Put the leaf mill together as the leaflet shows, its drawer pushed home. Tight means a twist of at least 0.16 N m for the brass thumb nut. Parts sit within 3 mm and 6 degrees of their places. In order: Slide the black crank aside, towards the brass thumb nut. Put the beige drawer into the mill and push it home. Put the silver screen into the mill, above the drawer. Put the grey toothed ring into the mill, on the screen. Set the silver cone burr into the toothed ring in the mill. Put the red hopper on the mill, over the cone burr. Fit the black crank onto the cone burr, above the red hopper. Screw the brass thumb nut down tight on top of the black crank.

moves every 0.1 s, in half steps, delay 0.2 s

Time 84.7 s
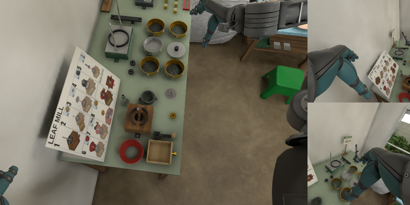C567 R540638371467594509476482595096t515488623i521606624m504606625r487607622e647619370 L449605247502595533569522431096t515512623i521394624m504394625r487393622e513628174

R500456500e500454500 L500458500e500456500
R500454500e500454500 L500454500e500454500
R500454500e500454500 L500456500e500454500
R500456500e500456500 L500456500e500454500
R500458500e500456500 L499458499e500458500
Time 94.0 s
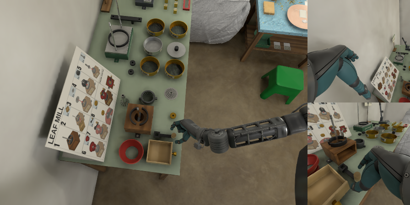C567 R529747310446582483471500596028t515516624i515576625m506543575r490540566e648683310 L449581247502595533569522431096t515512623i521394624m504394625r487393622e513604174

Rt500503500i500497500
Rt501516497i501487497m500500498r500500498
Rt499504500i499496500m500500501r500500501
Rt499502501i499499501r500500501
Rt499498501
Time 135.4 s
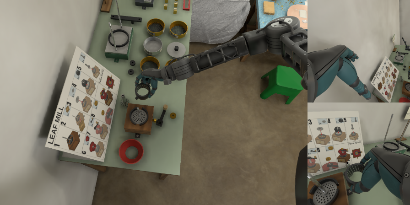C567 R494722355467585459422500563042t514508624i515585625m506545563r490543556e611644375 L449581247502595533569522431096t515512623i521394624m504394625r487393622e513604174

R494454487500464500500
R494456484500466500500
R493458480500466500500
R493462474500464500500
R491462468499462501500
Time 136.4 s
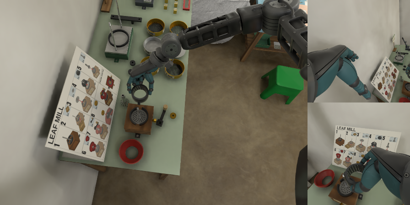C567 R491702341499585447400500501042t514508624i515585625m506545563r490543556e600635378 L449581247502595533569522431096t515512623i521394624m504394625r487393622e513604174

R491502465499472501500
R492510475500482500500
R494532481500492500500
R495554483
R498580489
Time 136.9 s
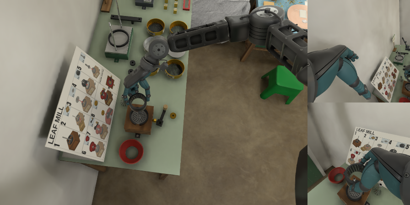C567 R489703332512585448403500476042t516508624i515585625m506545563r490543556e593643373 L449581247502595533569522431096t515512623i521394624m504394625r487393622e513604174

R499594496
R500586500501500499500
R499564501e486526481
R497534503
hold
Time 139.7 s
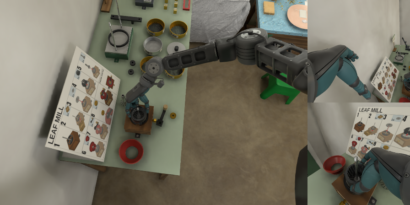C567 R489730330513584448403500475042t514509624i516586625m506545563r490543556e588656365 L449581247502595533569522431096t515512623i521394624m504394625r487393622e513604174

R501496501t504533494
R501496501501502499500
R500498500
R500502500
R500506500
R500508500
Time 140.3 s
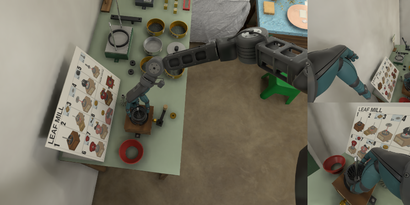C567 R489730330513584448403501476042t514508624i516586625m506545563r490543556e588656365 L449581247502595533569522431096t515512623i521394624m504394625r487393622e513604174

R500498500
hold
hold
hold
hold
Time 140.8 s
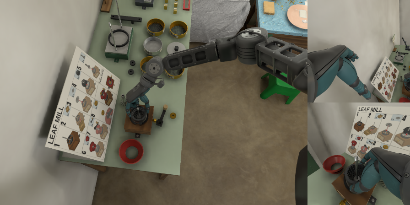C567 R489730330513584448403501476042t515508624i515585625m506545563r490543556e588656365 L449581247502595533569522431096t515512623i521394624m504394625r487393622e513604174

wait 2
R500496500500502500500
R500494500
R500494500501504499500
R499496499503508500500
R499502499501508501500
R501506501
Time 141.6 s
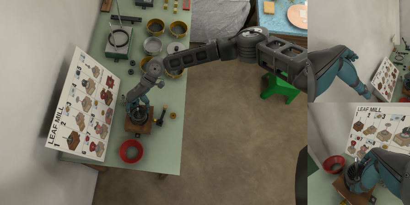C567 R489729330512585449402501479042t515508624i515585625m506545563r490543556e589655366 L449581247502595533569522431096t515512623i521394624m504394625r487393622e513604174

R500508503
R499512501
R500498500
hold
R501498499
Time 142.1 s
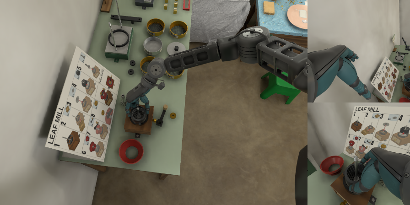C567 R489730330511585448402501481042t516508624i516585625m506545563r490543556e590655366 L449581247502595533569522431096t515512623i521394624m504394625r487393622e513604174

hold
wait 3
R500496500
R501494501500502500500
R503496500500504500500
R503500500501504501500
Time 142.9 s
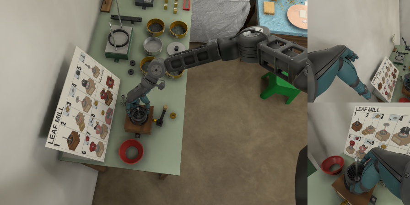C567 R489729330510585448402501482042t515508624i515585625m506545563r490543556e590655367 L449581247502595533569522431096t515512623i521394624m504394625r487393622e513604174

R500504500
R500508500
R500510500
R501498499t501533494
hold
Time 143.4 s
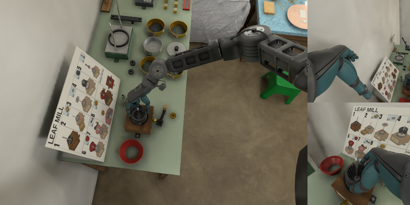C567 R489730330509585449401500483042t517508624i516585625m506545563r490543556e591655367 L449581247502595533569522431096t515512623i521394624m504394625r487393622e513604174

hold
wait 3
R500498500
R500496503500500497500
hold
R500500503501502499500
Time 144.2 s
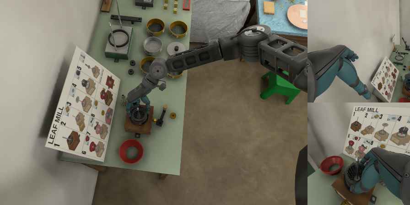C567 R489730330509585449401500483042t514508624i516585625m506545563r490543556e591654367 L449581247502595533569522431096t515512623i521394624m504394625r487393622e513604174

R499506501
R499510501
R500498500
hold
hold
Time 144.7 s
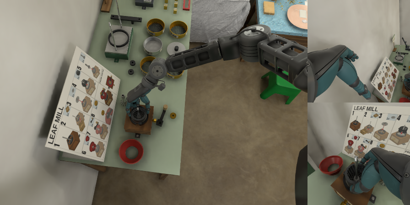C567 R489730330509585449401501484042t515508624i516585625m506545563r490543556e591654367 L449581247502595533569522431096t515512623i521394624m504394625r487393622e513604174

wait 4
R500496500
R500494500501498501500
R499496499
R497500500501498501500t504533494
R497504500
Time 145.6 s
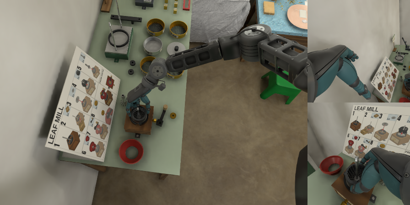C567 R489729330510586450401501483042t514508624i516585625m506545563r490543556e591654367 L449581247502595533569522431096t515512623i521394624m504394625r487393622e513604174

R497506500
R500510500
R500498500
hold
R501498499
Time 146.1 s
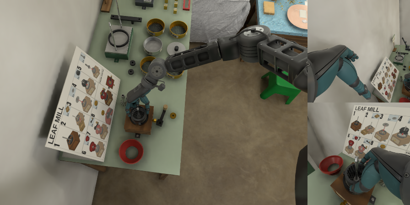C567 R488730330509586450402501483042t516508624i516585625m506545563r490543556e590655367 L449581247502595533569522431096t515512623i521394624m504394625r487393622e513604174

hold
hold
hold
R500498500500502500500
R501498501500510500500
R501498501501520501500
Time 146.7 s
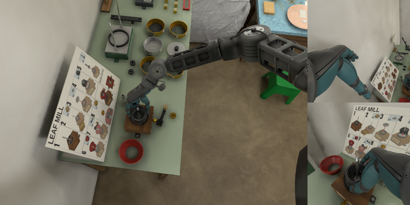C567 R489730330509586450401501484042t515508624i515585625m506545563r490543556e591654367 L449581247502595533569522431096t515512623i521394624m504394625r487393622e513604174

R503496503501528501500
R504496502500530500500
R504496502500524500500
R501498499499516501500
R500504500
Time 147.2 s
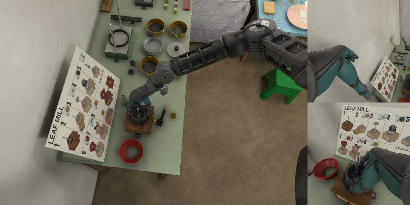C567 R489729330498587450400500505042t515508624i515585625m506545563r490543556e595650371 L449581247502595533569522431096t515512623i521394624m504394625r487393622e513604174

R500508500500502500500
R499508501
R499508501
R499510501
R500508500
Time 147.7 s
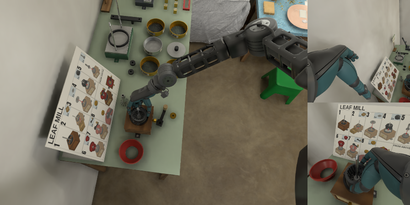C567 R489732330496586450400500509042t515508624i515585625m506545563r490543556e595651370 L449581247502595533569522431096t515512623i521394624m504394625r487393622e513604174

hold
R500498500
R500498500
hold
hold
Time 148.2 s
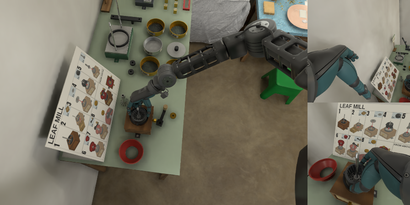C567 R489732330496586450400500509042t515508624i515585625m506545563r490543556e595651370 L449581247502595533569522431096t515512623i521394624m504394625r487393622e513604174

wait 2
Rt501532495i502468495
R501500501t501516499i501485499
Rt500499500i501500500
Rt501497500i501502500
Rt500496500i500504500
Rt500489500i500511500m500499503r500499503
Rt500485499i500516499m500499507r500498506
Rt500489499i500510499m500498507r500498508
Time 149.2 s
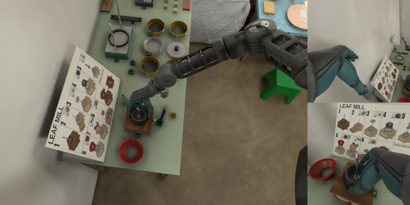C567 R489732330496586450400500509051t515502625i515592626m506544564r490542556e595651370 L449581247502595533569522431096t515512623i521394624m504394625r487393622e513604174

Rm500500506
Rm500500504r500500504
Rm500501503
Rm500500502r500500502
hold
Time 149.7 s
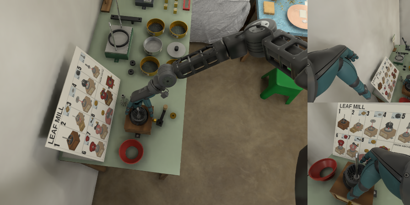C567 R489732330496586450400500509067t515491624i516602625m506543574r490540566e595651370 L449581247502595533569522431096t515512623i521394624m504394625r487393622e513604174

hold
Rt500501500
hold
hold
hold
hold
hold
hold
hold
hold
hold
hold
R500502500
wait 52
R501496510t499508501i499493501
R502494520500502500500t499515501i499485501
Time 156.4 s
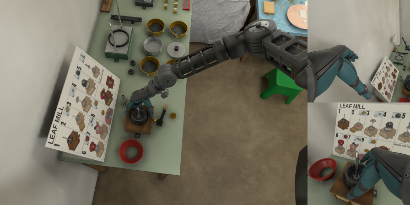C567 R489732330496586450400500509065t515492624i515601625m506543574r490540566e595651370 L449581247502595533569522431096t515512623i521394624m504394625r487393622e513604174

R499490533500508500500t500514500
R498488540499514501500t500511500i500489500
R491484550497522503500t500512500i500490500
R482482558496528501500t500514500i500490500
R474484561496532501500t500512500i500489500
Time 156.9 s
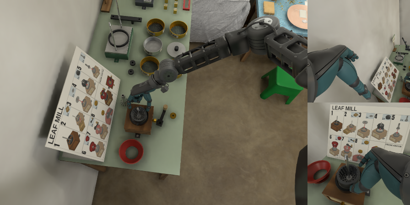C567 R488730339490586450402499519038t515511624i515583626m506543574r490540566e597649372 L449581247502595533569522431096t515512623i521394624m504394625r487393622e513604174

R469490562496532501500t501503499i501495499
R469500562496532501500t501515497i502483497m500500498r500500498
R471506561497532500500t500501500i500495500m500500501r500499500
R476508551499528501500t501513498i502484497m500500499r500500498
R483508542499522501500t499495501i499506501m500500501r500500501
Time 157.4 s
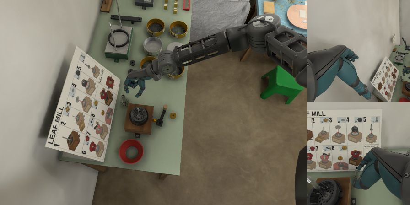C567 R480728356475584452412500547012t516527623i516566624m506543573r490540565e596649371 L449581247502595533569522431096t515512623i521394624m504394625r487393622e513604174

R488508532499514501500
R492506524
R495502515
hold
hold
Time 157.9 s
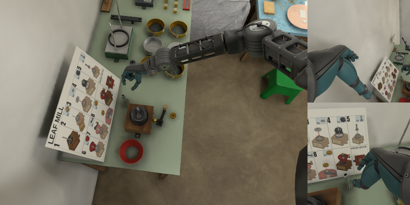C567 R477729364469583454417500556019t515523624i515571625m506543574r490540566e594651370 L449581247502595533569522431096t515512623i521394624m504394625r487393622e513604174

hold
R492518485
R483534472
R475542460
R474538462
R479530470500502500500
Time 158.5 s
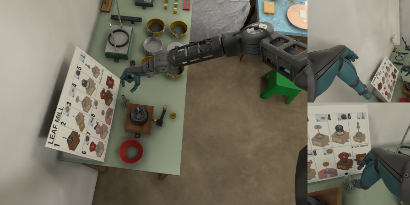C567 R474734360469583454417500556020t515523624i515571625m506543574r490540566e590656366 L449581247502595533569522431096t515512623i521394624m504394625r487393622e513604174

R487522482
R495520494
R499520499
R500512500
hold
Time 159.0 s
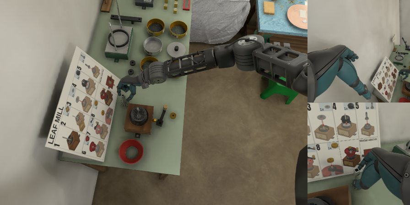C567 R470741354468583454418500557020t515523624i515571625m506543574r490540566e587661361 L449581247502595533569522431096t515512623i521394624m504394625r487393622e513604174

hold
Rt500505500i500496500
hold
Ri500495500
Rt500503500i500495500
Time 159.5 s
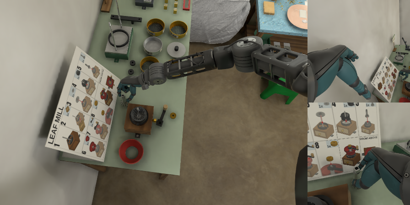C567 R470742354468583454418500557015t515526624i515569625m506543574r490540566e586661361 L449581247502595533569522431096t515512623i521394624m504394625r487393622e513604174

Rt500503500i500495500
Rt500503500i500495500
Rt500503500i500495500
Rt500503501i500499500
Rt500503500
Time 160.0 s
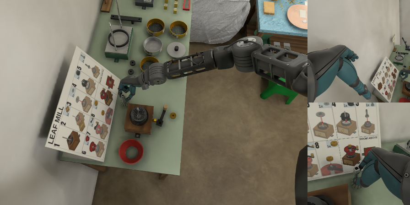C567 R470742354468583454418500557008t515530624i515563626m506543574r490540566e586661361 L449581247502595533569522431096t515512623i521394624m504394625r487393622e513604174

Rt500504499i501493498
Rt501508497i502488496m500500497r500500497
Rt501505498i502490497
Rt501507498i501491498m500500497r500500497
R500500500t501508498m500500497r500500497
Rm500500497
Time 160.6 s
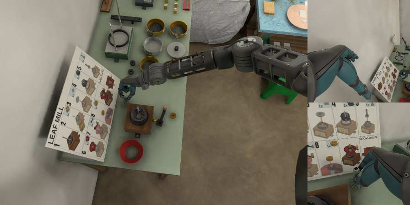C567 R470742354468583454418500557006t515531624i516561625m506543571r490540563e586661361 L449581247502595533569522431096t515512623i521394624m504394625r487393622e513604174

Rm500500497r500500497
hold
Ri501493498m500500497r500501497
hold
hold
Rm500501498r500501499
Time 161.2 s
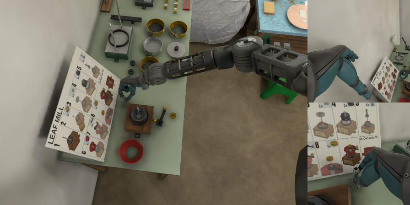C567 R470742354468583454418500557006t515531624i516560626m507544566r490541558e586661361 L449581247502595533569522431096t515512623i521394624m504394625r487393622e513604174

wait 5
R500478500
R500452497
R502424496500504500500t501508498i501493498r500501499
R508410491500510500500t500503500i501496499
R512402487500516500500t500502500i500497499e540480524
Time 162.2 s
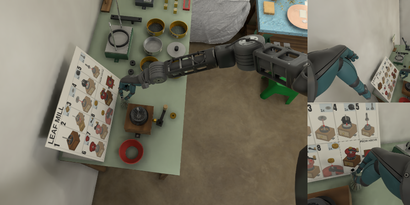C567 R471736354468583454418500557000t515537623i516555624m507545564r490542557e590659364 L449581247502595533569522431096t515512623i521394624m504394625r487393622e513604174

R515402481500516500500t500502500i501496499
R512422481500514500500t499500502i499501502m499499510r500497510
R508464488
Rt500502501i500500501m500500508
Rt500505500i500497500
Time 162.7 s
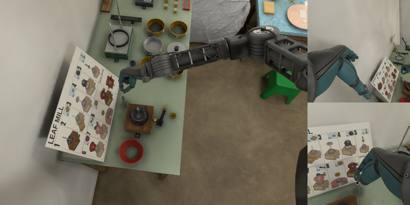C567 R473712350462583460426499567000t515539624i516553625m506543569r490541561e598655368 L449581247502595533569522431096t515512623i521394624m504394625r487393622e513604174

R500500503500500500500t500500499i500499500
R501498510t500494500i500505500
R502500520500498500500t500486500i499515501
R500510521500492500500t500484500i499518500
R500524518500484500500
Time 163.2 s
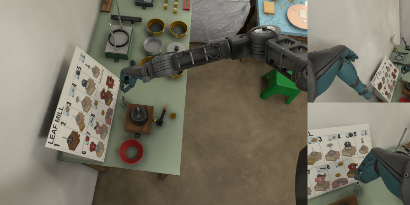C567 R474712352462583459426499567000t515537624i516555626m506544574r490540566e599654369 L449581247502595533569522431096t515512623i521394624m504394625r487393622e513604174

R500540518500476500500
R500550521500472500500
R499548523500474500500
R498542525500476500500
R498534525500480500500
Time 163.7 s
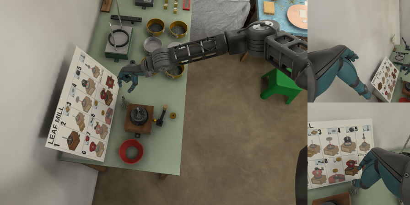C567 R474722357471583453415500552020t515523624i515571626m506544574r490540566e594651370 L449581247502595533569522431096t515512623i521394624m504394625r487393622e513604174

R500530524500484500500
R502522517500488500500
hold
hold
hold
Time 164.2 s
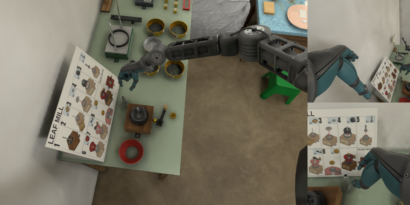C567 R474730362479583449408500539020t515522624i515571626m506544574r490540566e589655366 L449581247502595533569522431096t515512623i521394624m504394625r487393622e513604174

R497502497
R492516485
R488532471
R484542458
R483540456
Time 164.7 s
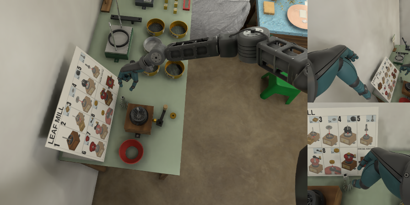C567 R473732360479583449408500539020t515522624i515571626m506544574r490540566e588657364 L449581247502595533569522431096t515512623i521394624m504394625r487393622e513604174

R486530467
R491520481
R496518493
R499520499
R500514500
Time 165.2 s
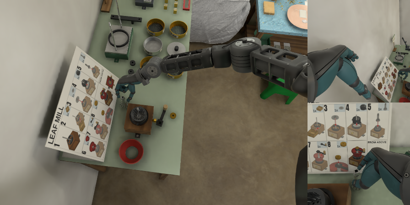C567 R470740352479583449408500538020t515522624i515571626m506544574r490540566e583662359 L449581247502595533569522431096t515512623i521394624m504394625r487393622e513604174

hold
hold
hold
Rt500505500i499494500
hold
Rt500505500i500494500
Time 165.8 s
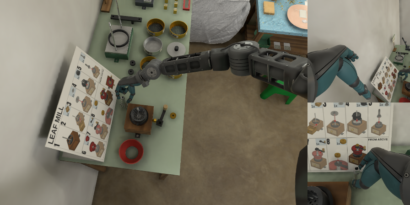C567 R470742352479583449408500538020t515523624i515571626m506544574r490540566e583663358 L449581247502595533569522431096t515512623i521394624m504394625r487393622e513604174

Rt500504500i501493500
Rt500504500i501493500
Rt500504500i501493500
Rt500504500i500499499
Rt500503499i501494498
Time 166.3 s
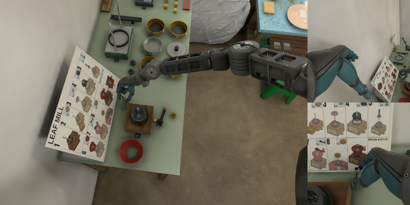C567 R470742352479583449408500538008t515530624i516561626m506544574r490540566e583663358 L449581247502595533569522431096t515512623i521394624m504394625r487393622e513604174

Rt501509497i502488496m500500498r500500498
Rt501514495i503482494m500500497r500500497
Rt502516495i503482494m500500497r500500497
Rt502516495m500500497r500500497
Rm500500497r500500497
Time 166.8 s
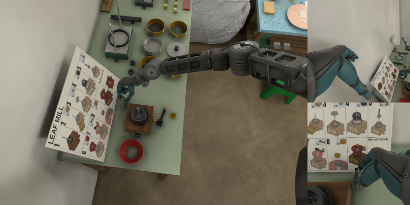C567 R470742352479583449408500538005t515531624i516559625m507544572r490540564e583663358 L449581247502595533569522431096t515512623i521394624m504394625r487393622e513604174

Rm500500497r500500497
Rm500500497r500500497
R500496500
R497476503m500500497r500501497e502482517
R493452507499502501500e505468530
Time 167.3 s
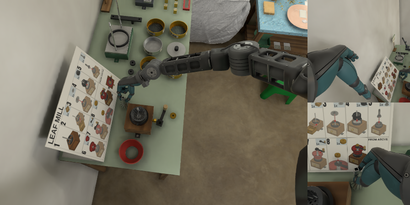C567 R470742352479583449408500538005t515531624i517559626m507544567r490540559e583663358 L449581247502595533569522431096t515512623i521394624m504394625r487393622e513604174

R491422511500506500500m500500497e513452542
R498404504500510500500t503517495m500501498r500501499
R509396492500512500500
R518400481499514499500
R524404470499516499500m500500499r500501499
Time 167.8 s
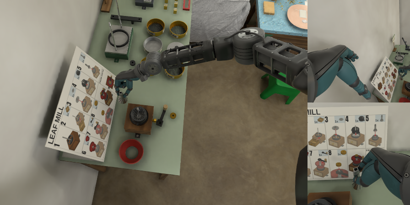C567 R469725353476583450410500543006t515531624i517559626m507545563r490542556e588650369 L449581247502595533569522431096t515512623i521394624m504394625r487393622e513604174

R531408462499516501500
R540416454499514501500
R547426445499514499500
R553444437499514499500
R557462431500512500500
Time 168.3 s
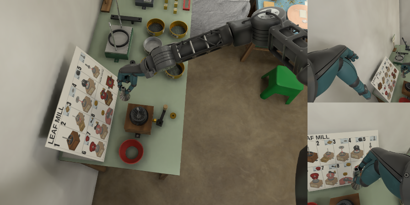C567 R477701344469583455417499556006t516531624i517559626m507545563r490543555e600640376 L449581247502595533569522431096t515512623i521394624m504394625r487393622e513604174

R550488442
R535506458
R517510480497500500500
hold
R500500500
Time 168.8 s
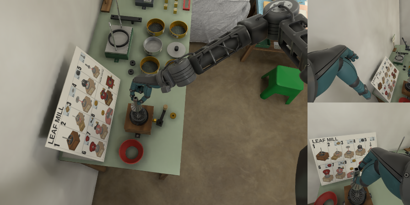C567 R489695330466583457421499562006t516531624i517559626m507545562r490543555e605638377 L449581247502595533569522431096t515512623i521394624m504394625r487393622e513604174

hold
hold
R500500503501498501500
R498502507503494503500
R499506508503494503500
